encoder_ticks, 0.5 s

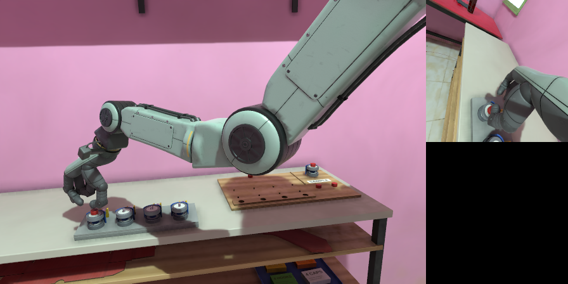R joints 41 33 66 6 -62 -10, 644 -439 63, 0 0 -100, 85 -53 0, 14, tips 22 33 129, 23 80 131, 8 52 89, -13 48 80. Torso joints 646. Base. Camera 385 254 378, -9 -97 -23, -99 10 -4
2514,2422,2796,2119,1341,1931,14,22,33,129,23,80,131,8,52,89,-13,48,80,646,0,0,2048

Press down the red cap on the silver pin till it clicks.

2514,2419,2765,2120,1375,1927,14,22,33,129,23,80,131,8,52,89,-13,48,79,646,0,0,2048
